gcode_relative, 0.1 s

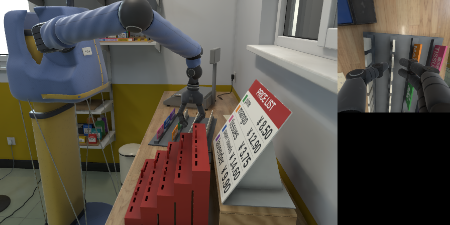R 725 -90 102, -6 0 -100, -100 -1 6, 25, tips 0 -25 177, 15 23 178, -15 23 178. Base. Camera 950 -1421 586, -23 92 -30, 97 24 -1

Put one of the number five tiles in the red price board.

G91 G1 X-0.2 Y-0.1 Z-1.0 A0.0 B0.0 C0.0 S26.1
